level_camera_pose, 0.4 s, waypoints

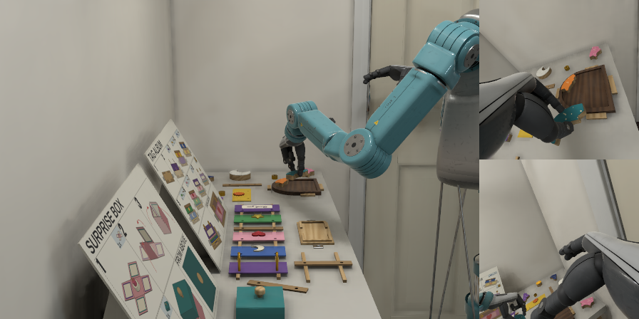R 434 235 1924, -76 35 -55, -64 -24 73, 96, tips 15 -12 123, 21 106 124, 4 106 125. L 157 462 1758, 17 98 12, 49 2 -87, 10, tips 15 -29 124, 16 -62 125, 6 -45 62. Base. Camera 552, 0 24 97, 100 2 0
R609559731424535445436476573096t500500500i500500500m500500500 L539615690517598512549502413010t500500500i500500500m500500500 B500500500

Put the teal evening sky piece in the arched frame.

L537615696510598518582502443000t501487496i502511497
